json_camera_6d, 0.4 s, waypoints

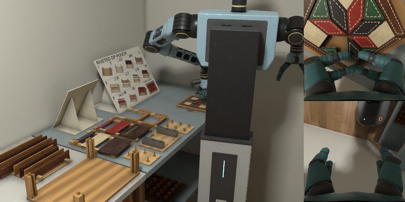R 696 -112 1832, 0 94 35, -96 -9 25, 112, tips 19 -66 131, 19 66 131, -19 66 131, -19 -66 131. L 303 -2 2052, 9 93 37, -24 -34 91, 14, tips 19 15 108, 19 -15 108, -19 -5 108, -19 7 108. Base. Camera 739, 0 -94 -35
{"right": {"position": [0.696, -0.112, 1.832], "rotation": [-0.267, 0.340, -0.902, -0.964, -0.093, 0.250], "gripper": 0.112, "thumb": [0.019, -0.066, 0.131], "index": [0.019, 0.066, 0.131], "middle": [-0.019, 0.066, 0.131], "ring": [-0.019, -0.066, 0.131]}, "left": {"position": [0.303, -0.002, 2.052], "rotation": [-0.967, 0.169, -0.193, -0.241, -0.339, 0.909], "gripper": 0.014, "thumb": [0.019, 0.015, 0.108], "index": [0.019, -0.015, 0.108], "middle": [-0.019, -0.005, 0.108], "ring": [-0.019, 0.007, 0.108]}, "base": [0.000, 0.000, 0.000]}

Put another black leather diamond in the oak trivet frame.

{"right": {"position": [0.696, -0.112, 1.832], "rotation": [-0.267, 0.340, -0.902, -0.964, -0.093, 0.250], "gripper": 0.112, "thumb": [0.019, -0.066, 0.131], "index": [0.019, 0.066, 0.131], "middle": [-0.019, 0.066, 0.131], "ring": [-0.019, -0.066, 0.131]}, "left": {"position": [0.303, 0.004, 2.055], "rotation": [-0.965, 0.172, -0.199, -0.248, -0.345, 0.905], "gripper": 0.000, "thumb": [0.019, 0.011, 0.106], "index": [0.019, -0.009, 0.105], "middle": [-0.019, 0.001, 0.104], "ring": [-0.019, 0.001, 0.104]}, "base": [0.000, 0.000, 0.000]}
